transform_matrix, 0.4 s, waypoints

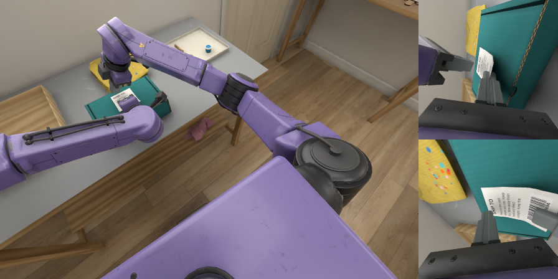R 654 -1 111, 32 38 -87, -94 -2 -35, 0. L 568 -14 96, 87 8 -49, -48 -4 -87, 0. Base. Camera 104 -35 553, 40 -26 -88, -55 -84 0
right matrix: 0.145 -0.937 0.316 0.654 -0.927 -0.017 0.375 -0.001 -0.346 -0.348 -0.871 0.111; gripper: 0.000
left matrix: 0.087 -0.484 0.871 0.568 -0.996 -0.040 0.077 -0.014 -0.002 -0.874 -0.486 0.096; gripper: 0.000
base: 0.000 0.000 0.000

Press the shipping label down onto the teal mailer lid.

right matrix: 0.146 -0.936 0.319 0.654 -0.925 -0.015 0.380 0.000 -0.351 -0.351 -0.868 0.091
left matrix: 0.087 -0.485 0.870 0.568 -0.996 -0.040 0.077 -0.014 -0.003 -0.874 -0.486 0.096
